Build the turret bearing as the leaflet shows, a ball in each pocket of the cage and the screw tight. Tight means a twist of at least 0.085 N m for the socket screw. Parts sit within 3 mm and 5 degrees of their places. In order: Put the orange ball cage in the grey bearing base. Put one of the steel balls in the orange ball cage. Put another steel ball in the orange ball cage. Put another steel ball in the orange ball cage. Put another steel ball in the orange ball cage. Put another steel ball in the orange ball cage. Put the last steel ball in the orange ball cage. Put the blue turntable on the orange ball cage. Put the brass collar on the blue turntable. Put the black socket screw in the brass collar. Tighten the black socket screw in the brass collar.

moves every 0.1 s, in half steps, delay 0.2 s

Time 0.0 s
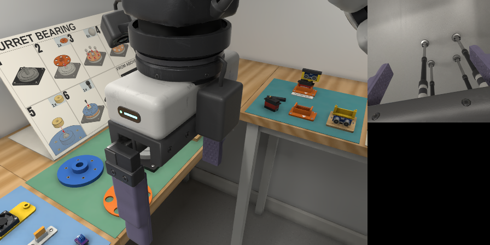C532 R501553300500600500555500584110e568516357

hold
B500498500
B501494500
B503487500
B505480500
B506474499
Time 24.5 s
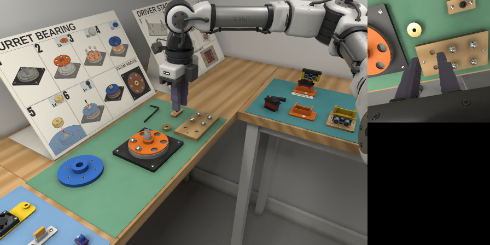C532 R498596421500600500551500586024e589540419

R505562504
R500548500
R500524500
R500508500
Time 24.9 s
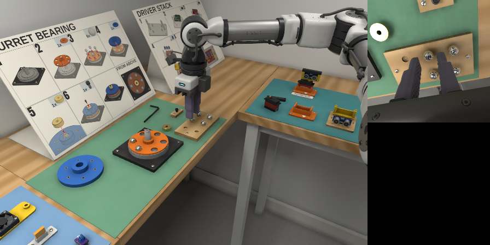C532 R505607426500600500551500586024e595546419

hold
hold
R500500500500500500476
hold
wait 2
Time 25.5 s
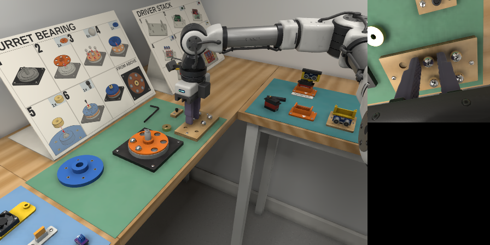C532 R505610426500600500551500586024e595547419

hold
hold
R500494500
R500482500
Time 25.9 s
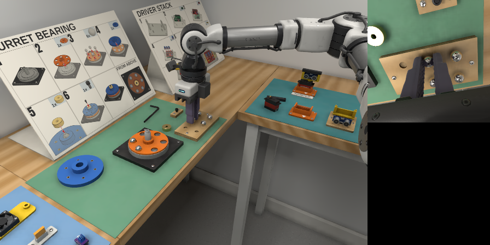C532 R505610426500600500551500586014e595547419

R494464492
R485448474
R469452449
R452472423
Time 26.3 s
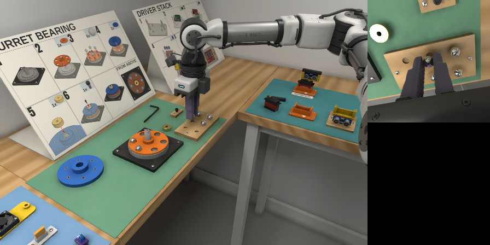C532 R504605425500600500551500586014e595546419

R442492407
R438500400
R440500400
R440500402
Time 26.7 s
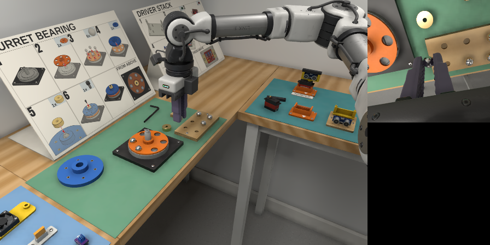C532 R495600409500600501551499586014e587541420

R448508415
R460518433
R476528461
R491534483
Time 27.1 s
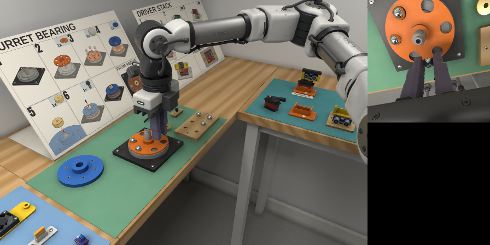C532 R484601391501600500551499586014e571540420

R499530498
hold
hold
R500500500
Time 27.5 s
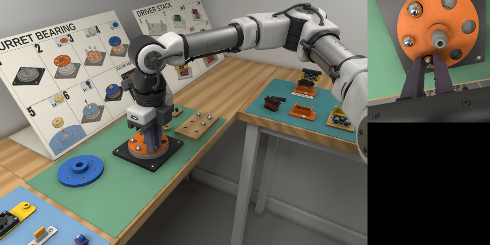C532 R482607387500600500551500586014e566543420

hold
R500500500500500500510
hold
hold
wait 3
